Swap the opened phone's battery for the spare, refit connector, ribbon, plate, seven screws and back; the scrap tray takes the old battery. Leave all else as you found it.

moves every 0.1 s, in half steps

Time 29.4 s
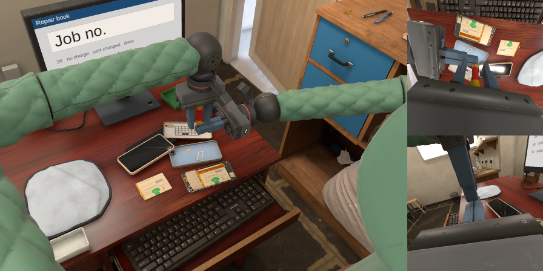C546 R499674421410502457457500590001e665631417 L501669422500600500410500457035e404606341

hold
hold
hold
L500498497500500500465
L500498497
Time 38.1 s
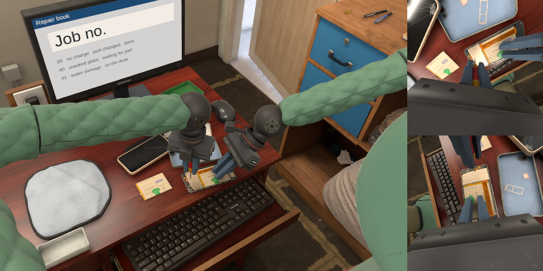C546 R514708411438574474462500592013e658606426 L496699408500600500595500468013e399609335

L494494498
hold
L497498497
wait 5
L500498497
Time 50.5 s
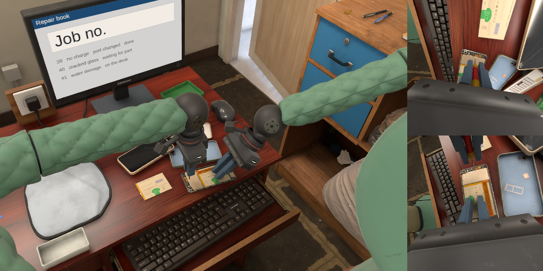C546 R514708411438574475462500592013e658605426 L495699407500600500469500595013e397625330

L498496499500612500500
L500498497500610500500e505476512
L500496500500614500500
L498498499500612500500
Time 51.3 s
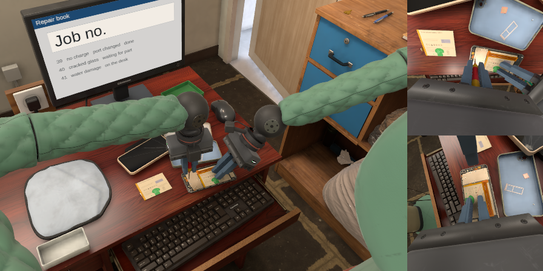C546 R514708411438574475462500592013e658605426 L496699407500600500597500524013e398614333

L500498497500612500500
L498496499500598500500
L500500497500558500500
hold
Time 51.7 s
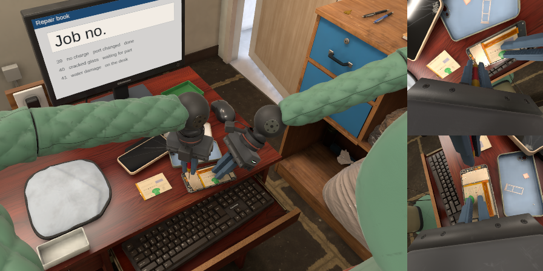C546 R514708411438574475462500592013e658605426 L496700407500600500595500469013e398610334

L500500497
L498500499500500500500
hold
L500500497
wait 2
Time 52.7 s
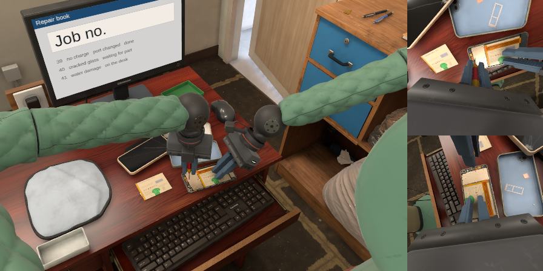C546 R514708411438574475462500592013e658605426 L495700407500600500600500499013e398611334

L498504499500386500500
L500504497501384498500
L500504497503386500500e502534494
L500504497502386501500
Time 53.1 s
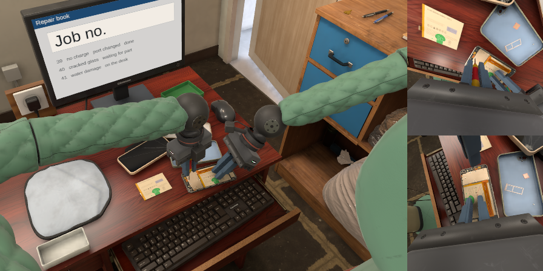C546 R514708411438574475462500592013e658605426 L495700407500600500576500565013e398617332

L500504497500386500500e504534495
L500504497501384498500
L500504497501386498500e502534494
L500504497500388500500
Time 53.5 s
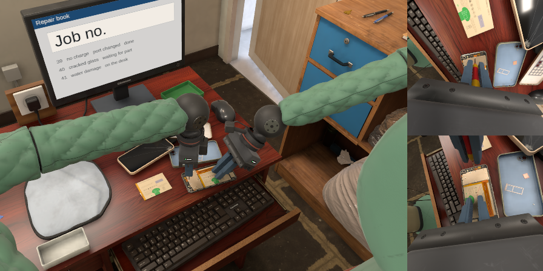C546 R514708411438574475462500592013e658605426 L495700407500600500493500600013e397623331

L500504497500388500500
L500504497501386498500
L500504497501384498500e505540491
L500504497501388498500
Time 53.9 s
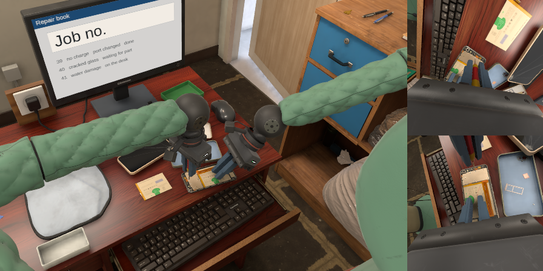C546 R514708411438574475462500592013e658605426 L495700407499600500430499571013e398630329

L500504497501386498500
L500504497501386498500e511546491
L500504497501384498500
L500504497500386500500e512544492
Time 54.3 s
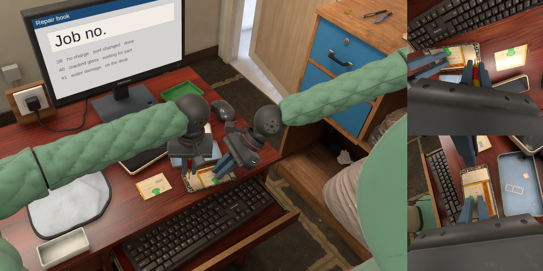C546 R514708411438574475462500592013e658605426 L496700407499600501401499486013e399638326

L501504498501384498500
L501504498501380498500e515548492
L500504497501382498500
L500504497500392497500
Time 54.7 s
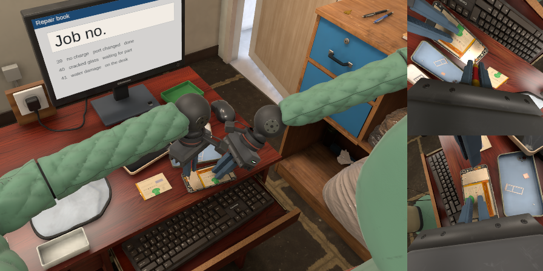C546 R514708411438574475462500592013e658605426 L496700407499600500445500416013e401647324

L500498497500434497500
L500494497500486500500e505500504
L500492497500548500500
L500492497500594500500
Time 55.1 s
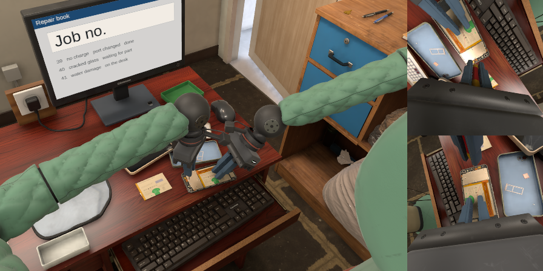C546 R514708411438574474462500592013e658605426 L496700407499600500464500407013e401648324

L498496499500612500500e491456516
L498498499500614500500
L498496499500614500500
L500496497500614500500e497464513
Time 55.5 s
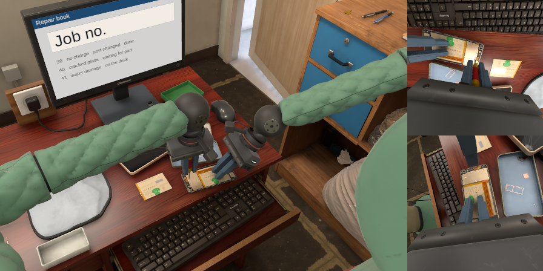C546 R514708411438574474462500592013e658605426 L496699407500600501404500471013e399639326

L500496497500614500500
L498498499500612500500
L498498499500614500500e500468513
L498496499500614500500
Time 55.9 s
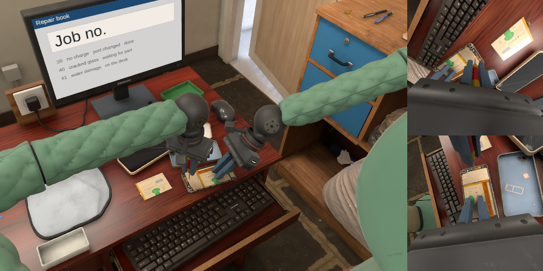C546 R514708411438574475462500592013e658605426 L495699407500600501409500542013e398631328

L500496497500612500500
L500498497500614500500e502472513
L500498497500614500500
L498496499500612500500e504470514
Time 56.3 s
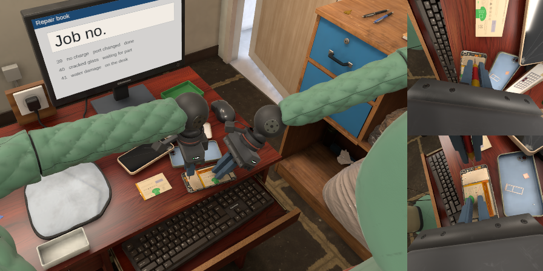C546 R514708411438574475462500592013e658605426 L495699407500600500479500598013e397624330

L498498499500610500500
L498496499500612500500
L500498497500612500500e505474512
L501496498501612498500
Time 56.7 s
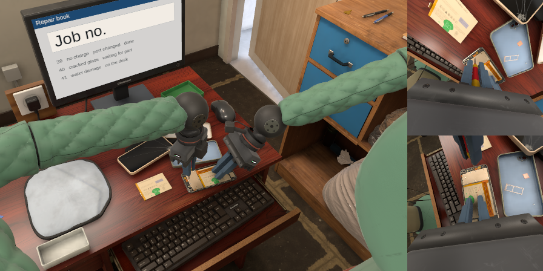C546 R514708411438574474462500592013e658605426 L495699407500600500548500588013e397618332

L500496500501614498500
L500498497502610501500
L500496497502614501500e508478512
L501498498500614500500
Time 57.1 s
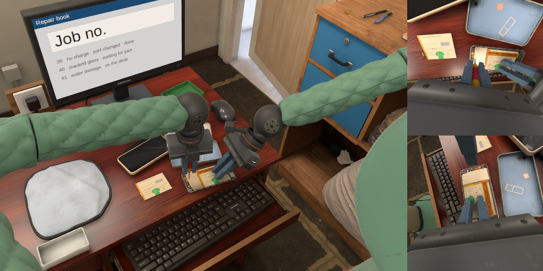C546 R514708411438574474462500592013e658605426 L495699407500600500597500525013e398613333

L500498500500600500500
L500500497500560500500
hold
L500500497
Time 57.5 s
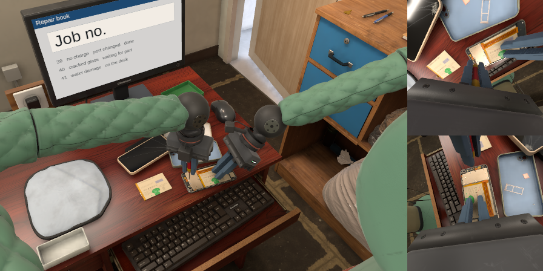C546 R514708411438574474462500592013e658605426 L496699407500600500595500468013e398611334

L498500499
L498500499
L500500497502500501500
hold
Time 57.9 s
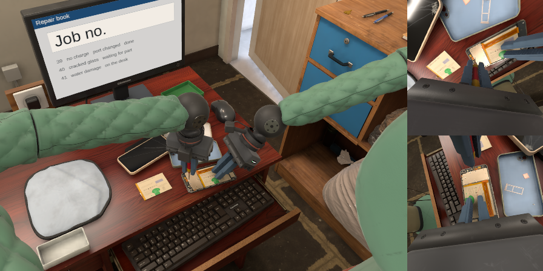C546 R514708411438574475462500592013e658605426 L495700407500600500595500468013e398611334

hold
hold
L498502499500454500500e505510504
L498504499500410500500
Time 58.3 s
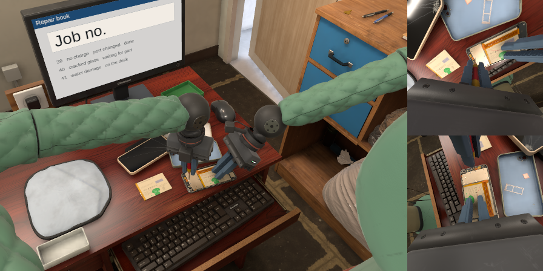C546 R514708411438574475462500592013e658605426 L496700407499600500598501480013e398611334

L498504499501390498500
L498504499501386498500e501536493
L498504499501384498500
L500504497500384500500e503530497
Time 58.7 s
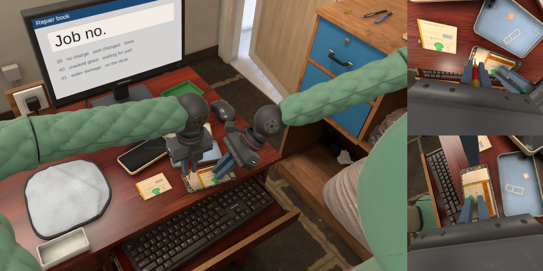C546 R514708411438574475462500592013e658605426 L495700407500600500582500557013e398616333

L500504497500386500500
L500504497500388500500
L500504497500386500500
L500504497501386498500e504536493
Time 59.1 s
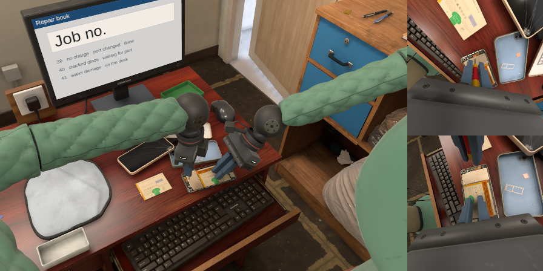C546 R514708411438574475462500592013e658606426 L495700407500600500515500599013e398622331

L500504497501386498500
L500504497500386500500
L500504497500386500500
L500504497501386498500e507540492
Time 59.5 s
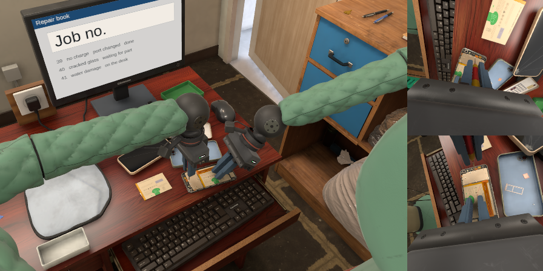C546 R514708411438574475462500592013e658605426 L495700407499600500437500577013e398629329

L500504497501388498500
L500504497500388500500
L500504497500386500500
L500504497501384498500e511544491
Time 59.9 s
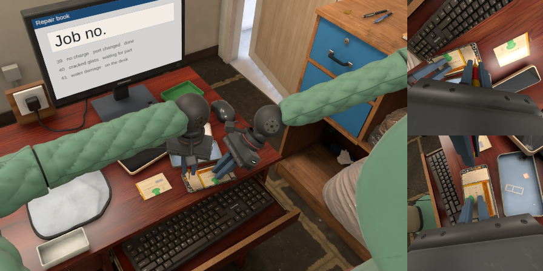C546 R514708411438574475462500592013e658605426 L495700407499600500400499507013e399637327

L500504497501386498500
L501504498501384498500
L501504498500382500500e516550490
L501504498501382498500
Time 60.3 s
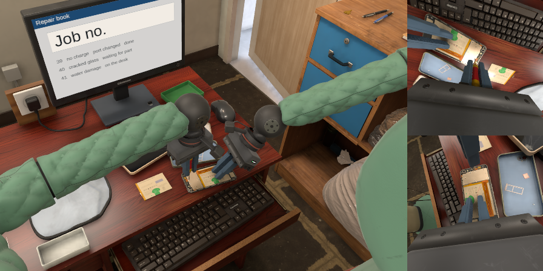C546 R514708411438574475462500592013e658605426 L496700407499600500428499431013e401645325

L500504497501390498500
L500498497501434498500
L500494497500486500500e503502503
L500492497500546500500
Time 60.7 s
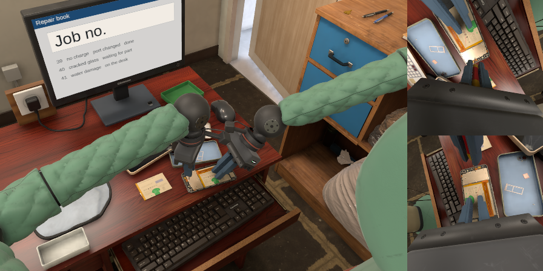C546 R514708411438574475462500592013e658605426 L496700407499600500470500405013e402651323

L498494499500594500500
L498496499498616499500e490456515
L500496497498618499500
L500496497500614500500
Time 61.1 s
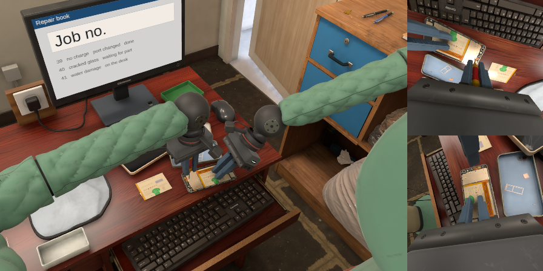C546 R514708411438574475462500592013e658605426 L496699407500600500412500452013e400642325

L498498499500612500500e495460515
L498496499500614500500
L498496499500612500500
L500498497500610500500
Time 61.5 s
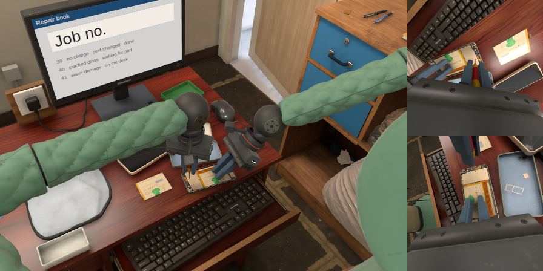C546 R514708411438574475462500592013e658605426 L496699407500600500406500533013e398634327

L500498497500610500500e500468513
L500496497500614500500
L498496499500614500500
L498498499500614500500e502470513
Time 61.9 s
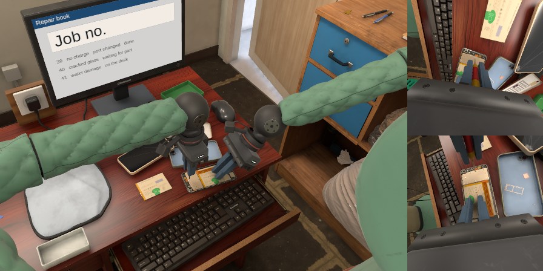C546 R514708411438574475462500592013e658605426 L496699407500600500460500591013e397627329

L498498499500612500500
L498496499500610500500
L500496497500612500500e504476511
L501496498501612498500
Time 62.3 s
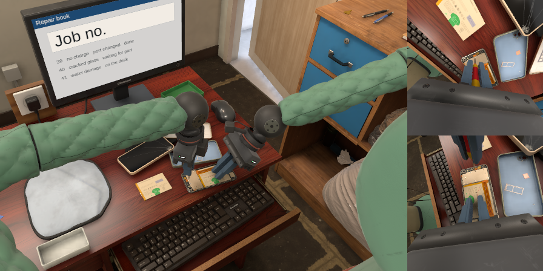C546 R514708411438574474462500592013e658605426 L495699407500600500538500592013e397620331

L501498498500614500500
L498498499500610500500e505476512
L500498497500612500500
L500496497501614498500
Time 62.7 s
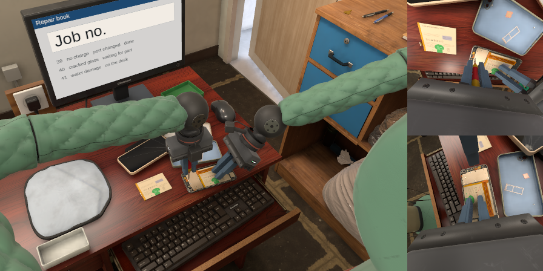C546 R514708411438574474462500592013e658606426 L495699407500600500594500534013e398614333

L501496498501612498500e508484509
L498498499500598500500
L498498499502556501500
L500502497502520501500
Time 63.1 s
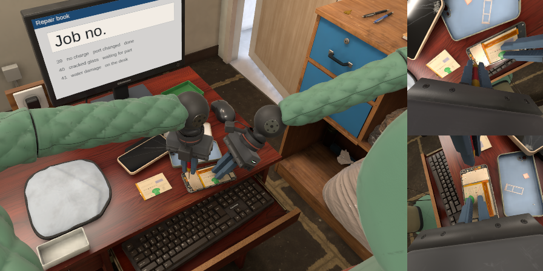C546 R514708411438574474462500592013e658605426 L495699407500600500595500470013e398611334

L500500497
L500500497
L500500497
hold
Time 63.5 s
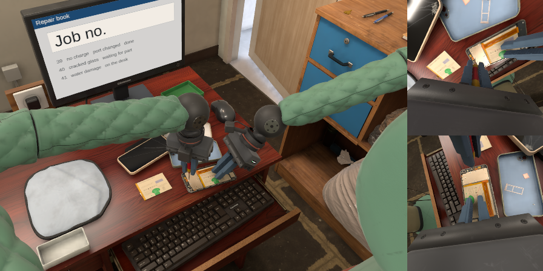C546 R514708411438574474462500592013e658605426 L496700407500600500595500468013e398611334

L500500497499500502500
hold
L500500497500500500500
hold
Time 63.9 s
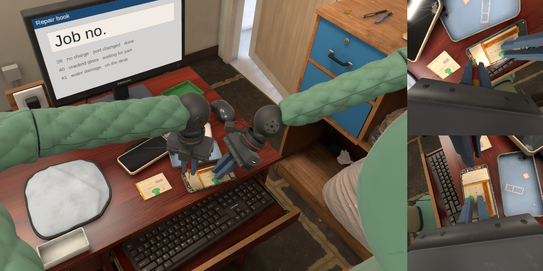C546 R514708411438574475462500592013e658605426 L496700407499600500595501468013e399611334

hold
L498502499500454500500
L498504499501408498500e501524498
L498504499501390498500
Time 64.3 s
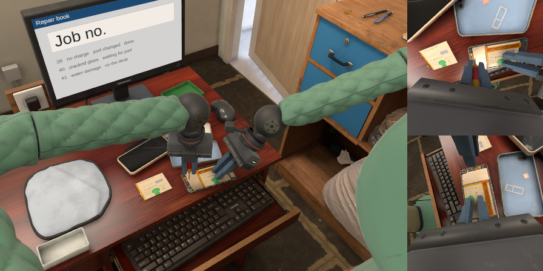C546 R514708411438574475462500592013e658605426 L495700407500600500600500509013e398613334

L498504499501386498500
L500504497500386500500
L500504497500386500500e504534495
L500504497500388500500
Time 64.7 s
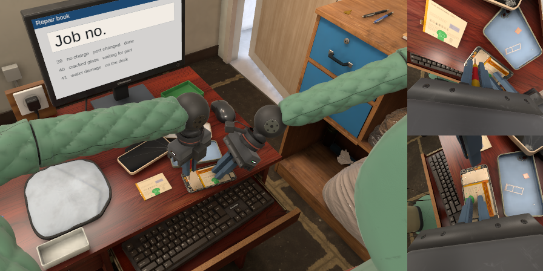C546 R514708411438574475462500592013e658606426 L495700407500600500562500579013e398618332

L500504497501384498500
L500504497501384498500e504538493
L500504497500386500500
L500504497500386500500
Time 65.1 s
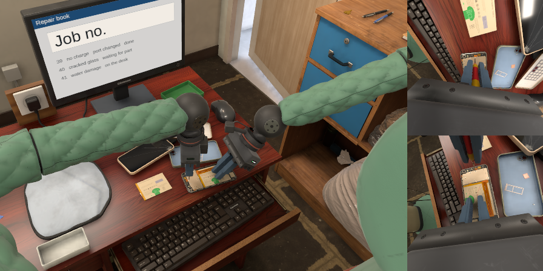C546 R514708411438574475462500592013e658605426 L495700407499600500484500599013e398624330

L500504497501386498500
L500504497501384498500e505540491
L500504497501386498500
L500504497500386500500
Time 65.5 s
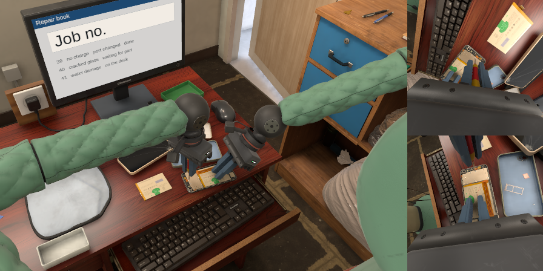C546 R514708411438574475462500592013e658605426 L495700407499600501416499555013e398631328

L500504497500386500500e509544492
L500504497501388498500
L500504497501382498500
L500504497501382498500e513548491
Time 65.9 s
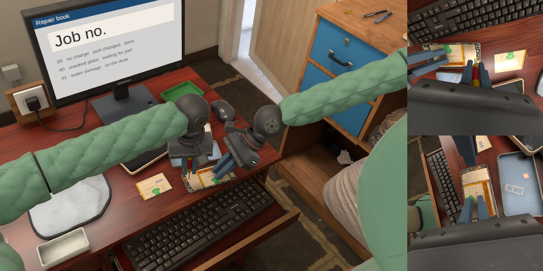C546 R514708411438574475462500592013e658605426 L495700407499600501401499486013e399640326

L501504498500378500500
L501504498500380500500
L501504498501382498500e518552489
L498502499503394497500
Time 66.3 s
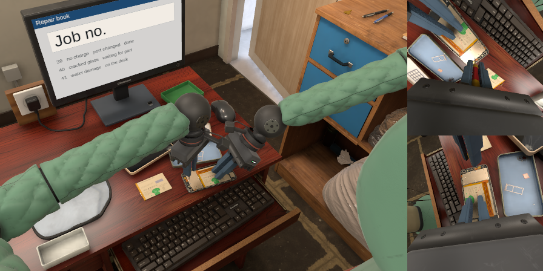C546 R514708411438574475462500592013e658605426 L496700407499600500455500411013e402649324

L500492497501438498500
L500484497500478500500
hold
hold
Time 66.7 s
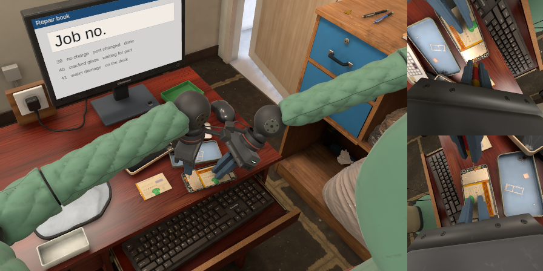C546 R514708411438574474462500592013e658605426 L496698407499600500472500404013e403652323

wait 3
L498502499
L498504499501508498500
L500504497500548500500e496480507
L500500497500592500500
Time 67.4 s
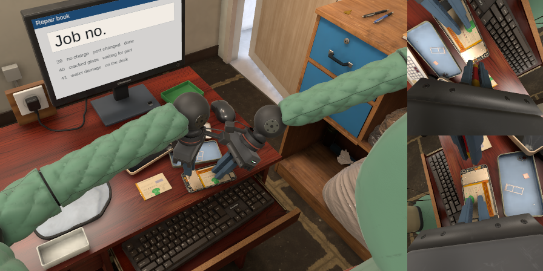C546 R514708411438574474462500592013e658605426 L496699407499600500458500409013e402650323

L498496499500612500500
L500498497500616500500e490458515
L500498497500614500500
L498496499498616499500
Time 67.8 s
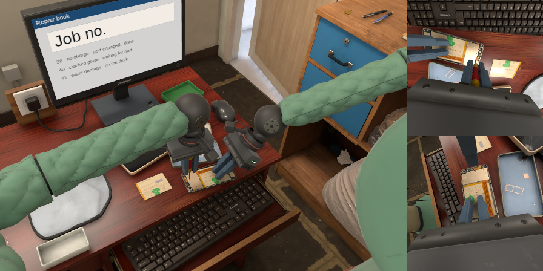C546 R514708411438574474462500592013e658605426 L496699407499600501405500469013e399641325

L497496497498614499500e497464513
L500498497500614500500
L498498499502614501500e498462514
L500498497500612500500
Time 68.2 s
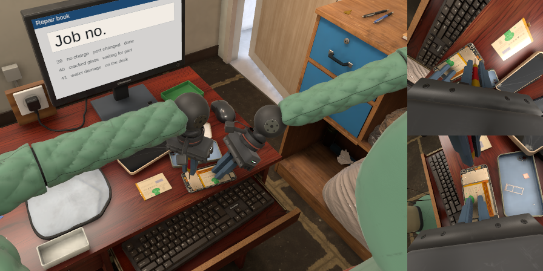C546 R514708411438574474462500592013e658605426 L495699407500600501413500550013e398633328

L498496499500610500500
L498498499500610500500e501468514
L498496499500612500500
L500496497500612500500
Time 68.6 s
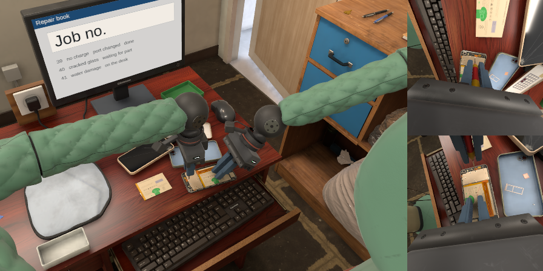C546 R514708411438574474462500592013e658605426 L495699407500600500467500595013e397625330

L501496498500612500500
L500498497500612500500e505474512
L498496499500612500500
L498496499500612500500
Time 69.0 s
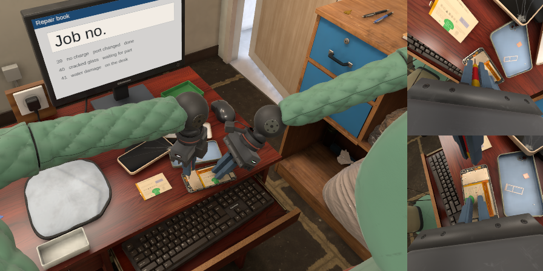C546 R514708411438574474462500592013e658605426 L495699407500600500555500584013e397619331

L501498498500614500500e505476512
L501498498501614498500
L501498498501612498500
L500496497500612500500
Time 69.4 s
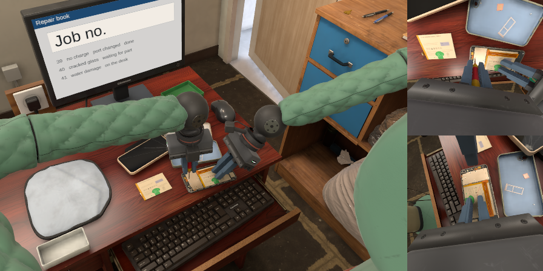C546 R514708411438574474462500592013e658606426 L495699407500600500597500525013e398614333

L500498497500600500500e508480512
L498498499500562500500
L498498499
L500502497
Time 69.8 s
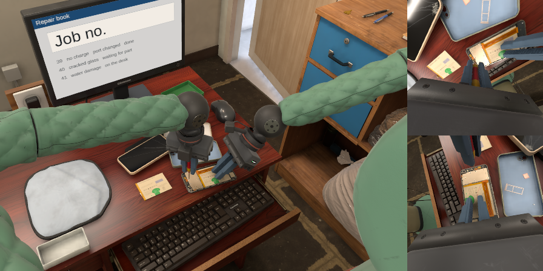C546 R514708411438574474462500592013e658606426 L495699407500600500595500468013e398611334

L500502497502500501500
hold
hold
hold
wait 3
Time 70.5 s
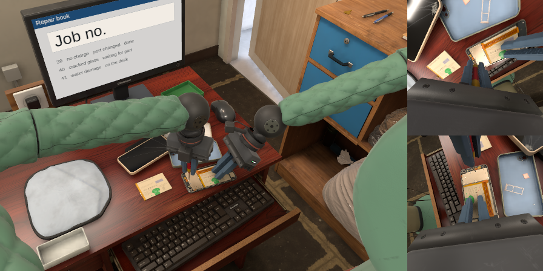C546 R514708411438574474462500592013e658606426 L496700407499600500595501468013e398611334

L500500497500492500500
L498502499500454500500
L498504499500412500500
L498504499501390498500
